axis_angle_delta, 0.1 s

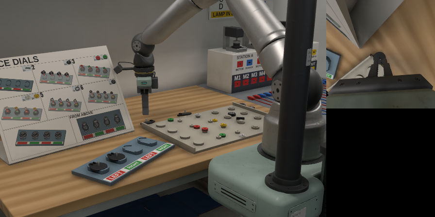R 608 49 50, -5 0 -100, 81 -58 -4, 14. Base. Camera -608 863 507, 77 -56 -29, -59 -81 0

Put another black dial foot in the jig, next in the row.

position: 0.2 0.0 -0.7; rotation: 0.10 0.59 0.80 5.6
base: 0.0 0.0 0.0
